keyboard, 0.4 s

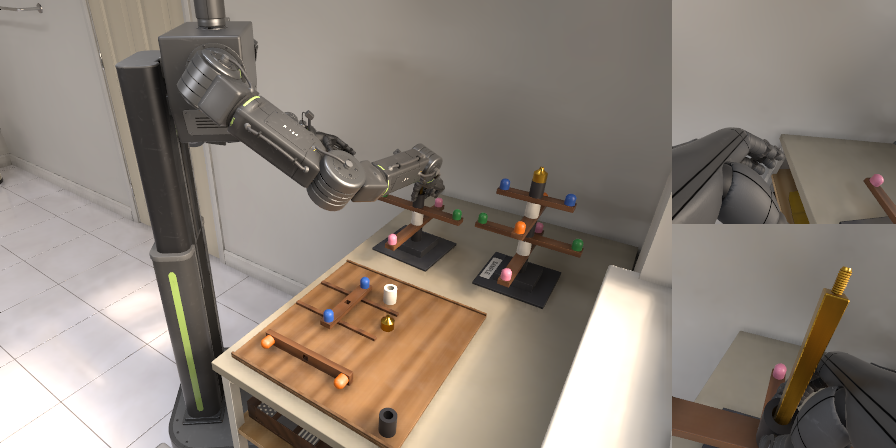R 229 573 1182, -26 91 34, 77 -1 63, 24, tips 12 20 105, 20 55 105, 5 57 105, -8 36 47, -18 35 43. L 22 543 1415, 64 51 -57, -58 -16 -80, 81, tips 13 10 103, 18 -89 104, 3 -90 105, -11 -90 102, -24 -88 86. Base. Camera 742, 0 49 87, 100 1 0

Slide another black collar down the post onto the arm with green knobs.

R> q1 z4 thumb -2 -15 3 index 1 9 2 middle 0 9 3
